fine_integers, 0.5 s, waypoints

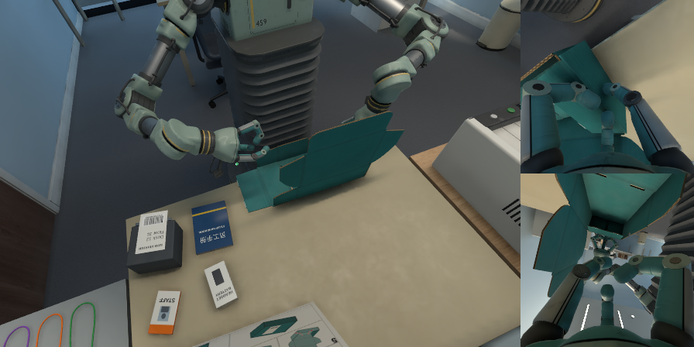R 455 -181 167, 8 88 -46, -96 20 21, 9, tips 0 0 146, 16 9 108, -16 10 109. L 471 129 55, 0 -17 -99, 4 99 -17, 9, tips 0 0 147, 16 -9 108, -16 -9 109. Base. Camera 906 -321 704, -57 15 -81, 35 93 -7
45457,-18071,16725,-12923,18124,10194,898,0,7,14627,1618,927,10834,-1612,958,10866,47144,12922,5479,562,31290,-2650,913,0,34,14691,1609,-935,10835,-1643,-902,10860,0,0,0

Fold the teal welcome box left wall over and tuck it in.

42412,-9786,15989,-20016,10022,2766,909,0,71,14649,1653,958,10867,-1597,914,10866,47120,13030,4410,586,31321,-2501,1113,0,-278,14575,1615,-694,11054,-1810,-895,11043,-9,-9,-3
